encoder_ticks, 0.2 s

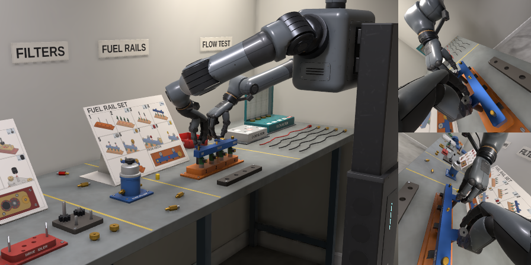R joints 50 54 -76 108 59 -37 8, 526 -52 123, 0 -1 -100, 48 88 -1, 18, tips 17 30 123, 25 65 124, 6 64 125, -13 42 57. L joints 46 50 -60 97 92 -55 -50, 526 80 124, 1 0 -100, 4 100 0, 18, tips 17 -29 123, 25 -64 125, 6 -63 125, -13 -42 57. Torso joints 827. Base. Camera -552 1516 544, 59 -78 -21, -80 -60 0
2619,2666,1183,3279,2715,1631,2141,18,17,30,123,25,65,124,6,64,125,-13,42,57,2567,2615,1366,3155,3097,1419,1477,18,17,-29,123,25,-64,125,6,-63,125,-13,-42,57,827,0,0,2048

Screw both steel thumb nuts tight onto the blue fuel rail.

2488,2617,1266,3309,2389,1503,2514,3,18,38,121,25,62,124,6,58,123,-13,42,57,2629,2534,1368,3018,3204,1237,1185,3,17,-39,121,24,-57,123,6,-57,123,-13,-41,58,827,0,0,2048
